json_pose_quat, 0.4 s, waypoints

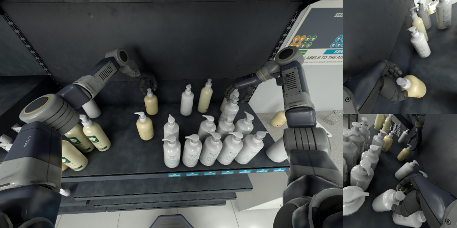R 581 -344 189, -1 0 -100, 35 94 0, 48, tips 15 15 124, 21 78 125, 4 79 125, -12 78 122, -28 81 109. L 704 87 170, 0 0 -100, -64 77 0, 48, tips 15 -15 124, 21 -79 125, 4 -79 126, -13 -79 121, -28 -81 109. Base. Camera 116 -5 594, 69 -4 -72, -5 -100 0
{"right": {"position": [0.581, -0.344, 0.189], "rotation": [0.004, -0.176, -0.984, -0.002], "gripper": 0.048, "thumb": [0.015, 0.015, 0.124], "index": [0.021, 0.078, 0.125], "middle": [0.004, 0.079, 0.125], "ring": [-0.012, 0.078, 0.122], "little": [-0.028, 0.081, 0.109]}, "left": {"position": [0.704, 0.087, 0.170], "rotation": [0.001, -0.338, 0.941, 0.000], "gripper": 0.048, "thumb": [0.015, -0.015, 0.124], "index": [0.021, -0.079, 0.125], "middle": [0.004, -0.079, 0.126], "ring": [-0.013, -0.079, 0.121], "little": [-0.028, -0.081, 0.109]}, "base": [0.000, 0.000, 0.000]}

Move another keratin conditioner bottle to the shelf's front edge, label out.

{"right": {"position": [0.581, -0.343, 0.169], "rotation": [0.003, -0.176, -0.984, -0.002], "gripper": 0.023, "thumb": [0.015, 0.029, 0.125], "index": [0.021, 0.064, 0.125], "middle": [0.004, 0.065, 0.125], "ring": [-0.012, 0.063, 0.122], "little": [-0.027, 0.065, 0.109]}, "left": {"position": [0.704, 0.088, 0.150], "rotation": [0.002, -0.338, 0.941, 0.000], "gripper": 0.023, "thumb": [0.015, -0.029, 0.124], "index": [0.021, -0.065, 0.125], "middle": [0.004, -0.064, 0.125], "ring": [-0.013, -0.064, 0.122], "little": [-0.028, -0.068, 0.109]}}
